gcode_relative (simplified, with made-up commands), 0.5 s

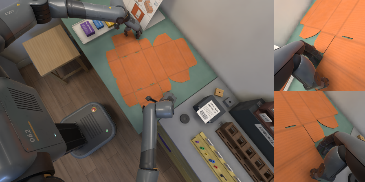R 585 -186 801, -12 -4 -99, 96 23 -12, 52, tips 17 13 123, 27 84 125, 6 81 125, -16 81 121. L 678 280 801, -10 8 -99, -80 58 13, 52, tips 17 -13 124, 27 -82 125, 6 -81 124, -16 -81 121. Base. Camera 350 -180 1595, 18 16 -97, 82 -56 6

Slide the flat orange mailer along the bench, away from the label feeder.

T1 G91 G1 X-0.3 Y0.0 Z0.2 A0.0 B0.0 C0.0 S50.7
T1 M100 (index) 0.1 0.0 -0.4
T2 G91 G1 X-0.3 Y0.0 Z0.3 A0.0 B0.0 C0.0 S51.4
M100 (base) -27.1 0.0 0.0
